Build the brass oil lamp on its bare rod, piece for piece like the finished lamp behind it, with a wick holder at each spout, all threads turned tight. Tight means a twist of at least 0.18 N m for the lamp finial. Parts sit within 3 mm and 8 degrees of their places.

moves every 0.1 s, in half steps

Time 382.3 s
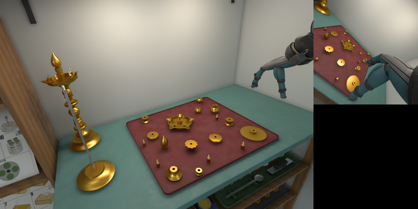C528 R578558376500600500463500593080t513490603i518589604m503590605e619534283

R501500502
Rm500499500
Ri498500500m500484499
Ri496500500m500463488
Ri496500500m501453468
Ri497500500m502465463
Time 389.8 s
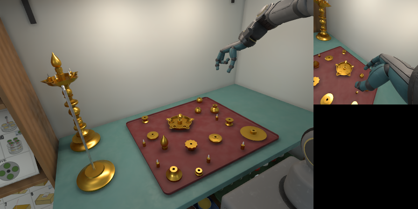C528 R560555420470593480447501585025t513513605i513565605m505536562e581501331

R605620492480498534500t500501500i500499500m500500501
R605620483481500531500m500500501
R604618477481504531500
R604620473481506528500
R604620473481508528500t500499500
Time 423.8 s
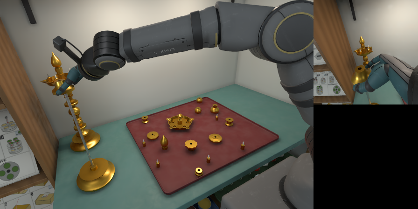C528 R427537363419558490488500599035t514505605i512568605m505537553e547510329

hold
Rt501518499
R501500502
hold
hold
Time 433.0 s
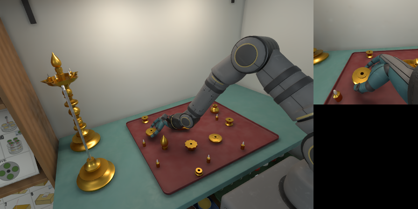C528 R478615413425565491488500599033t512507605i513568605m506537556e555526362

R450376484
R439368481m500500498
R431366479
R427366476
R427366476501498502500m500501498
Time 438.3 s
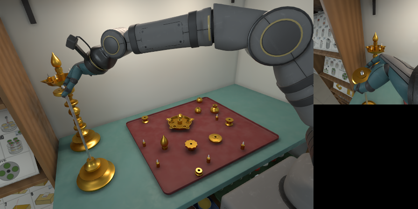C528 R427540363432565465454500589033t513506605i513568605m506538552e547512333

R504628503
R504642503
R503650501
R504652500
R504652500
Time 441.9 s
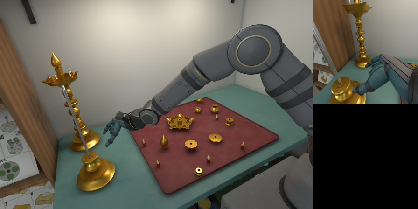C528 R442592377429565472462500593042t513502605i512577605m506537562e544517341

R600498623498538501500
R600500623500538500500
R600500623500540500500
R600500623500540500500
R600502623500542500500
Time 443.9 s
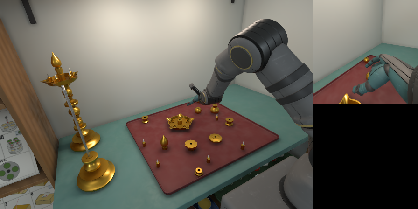C528 R535601448445564554570501571042t513502605i512577605m506537562e547519347

R584570536502532499500
R547574531
R519562522500510500500
R505540513
hold
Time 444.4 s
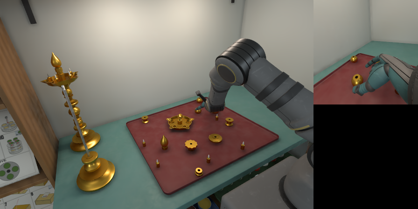C528 R546614453453564561580501560042t513502605i512577605m506537562e543529354

R501506502
hold
hold
hold
hold
hold
R500500500
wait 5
R492516511499500498500t500504500i500494500
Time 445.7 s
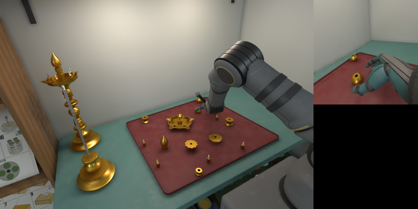C528 R546615453453564561580501560042t513502605i512577605m506537562e542529355

R487532521
R481542528i500495500
R483540528t500503500
R487528518t500503500
R494516510t500501500i500496500
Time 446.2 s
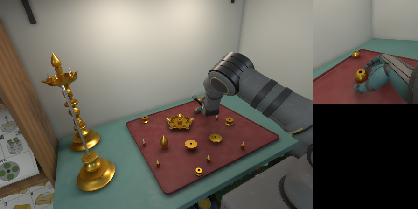C528 R543621458454565561580500560034t512507605i513571605m506537562e540537357

Rt501506500i501492500m500500499
Rt500501500i500499500m500500501
Ri500503500
hold
Rt500502500i500496500
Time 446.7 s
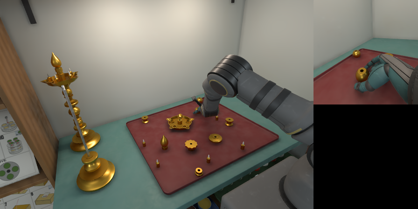C528 R542622458454565561580500560031t513509605i513569605m506537563e539538358

Rt500505500i500495500
Ri500495500
Rt500505500i500495500
Rt500504500i500495500
Rt500504500i500495500
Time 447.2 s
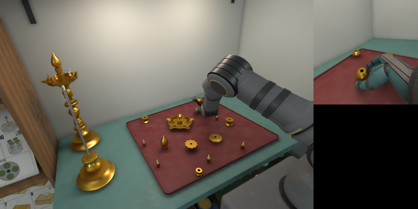C528 R542622458454565561580500560022t513514605i513562605m506537563e539538358

Rt500501500i500499500
Rt500505499i500495499m500500499
Rt501509498i501491498m500500497
Rt501511498i501489498
R500494500m500500497
R499472498t501511498i502489498m500500497
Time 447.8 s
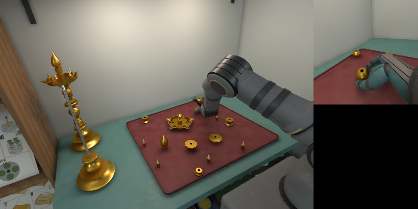C528 R542622458454565561580500560020t513516604i513560605m506537560e539538358

R493444495
R472418483500492500500m500500497
R449402469500484500500
R426396456500472500500
R409398447500462500500i500489497m500500498
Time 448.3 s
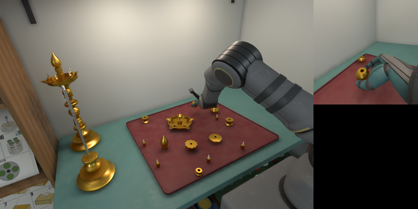C528 R536608455450565558576500565020t513516604i514560605m506537556e541527351

R402400442500456500500
R399400441500454500500
R396400441500454500500m500501498
R396400441500456500500
R396402439500456500500
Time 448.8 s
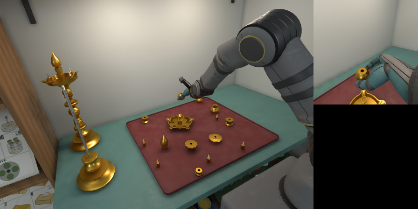C528 R518591444437565543557500582020t513516604i512560605m506538553e550513341

R397402438500458500500
R398404435500458500500
R396406432500460500500
R399408428500460500500
R399408425500462500500
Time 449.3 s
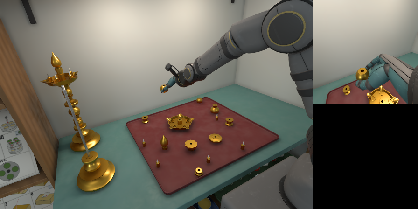C528 R496571430428565523530500595021t513516604i512560605m506538553e558506334

R401412420501464502500
R401412415501464502500
R402416413500466500500
R404418409500466500500
R405422406500468500500
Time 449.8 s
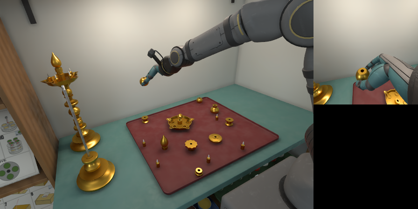C528 R478556416424565507509499600021t513516604i512560605m506538553e561504328

R408424403498468501500
R408426400498470501500
R409428397498470501500
R410430394500472500500
R410432394501474502500
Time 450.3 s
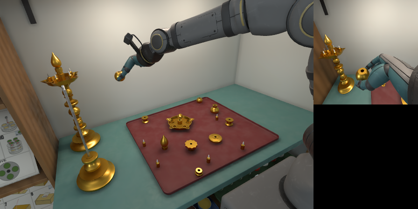C528 R458541394425565490486500599021t513516604i512560605m506538553e560503325

R412432393501474502500
R413434395500476500500t500512498i502489498
R413440400500478500500
R415450408498482501500
R417468420
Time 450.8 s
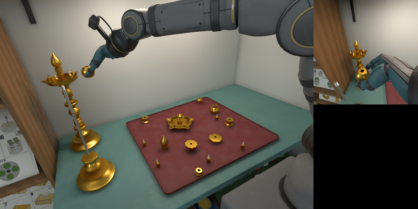C528 R440529374427565479471500596020t512516604i513560605m506538553e553506323

R421484432499492503500
R433500448
R447512463
R470512478500498500500
R485508490
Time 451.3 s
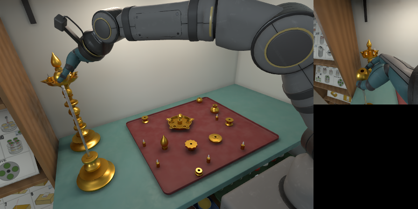C528 R427529364428565476468500595020t512516604i513560605m506538553e544511322

hold
hold
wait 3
R504498503
R505498504
hold
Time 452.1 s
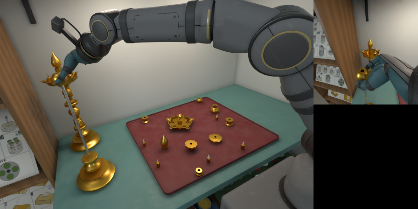C528 R427529363428565476468500595020t512516604i513560605m506538553e543511322

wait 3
R501498502
R500500500
R500502500t502511498
R500504500
R503506501
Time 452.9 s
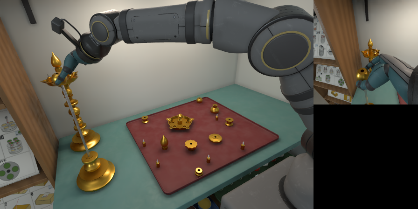C528 R426530363428565476468500595021t512516604i513560605m506538553e543512322

R503508501
R503510501
R503512501
R501512502
R501514502
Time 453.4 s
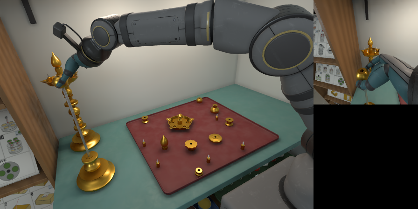C528 R426532363428565476468500595021t512516604i513560605m506538553e543511322

R503514501
R503516501
R503512501
hold
hold
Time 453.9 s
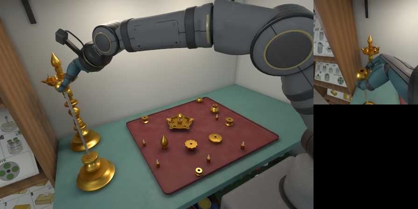C528 R427535363428565476468500595020t512516604i513560605m506538553e544511322

hold
hold
R501526502
R501558502
R501596502
R501620502
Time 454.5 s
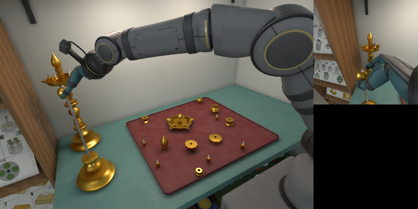C528 R426542363428565476468500595020t512516604i513560605m506538553e543511321

R503636501
R503644501
R503646501
R503644501
R503644501
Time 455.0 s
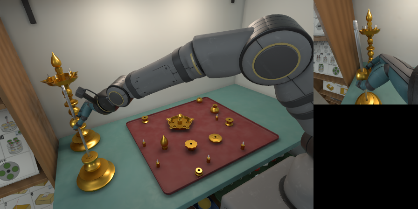C528 R426569363428565476468500595020t512516604i512560605m506538553e539515321

R503640501
R503626501
R503608501
R503580501
R503558501e477530495
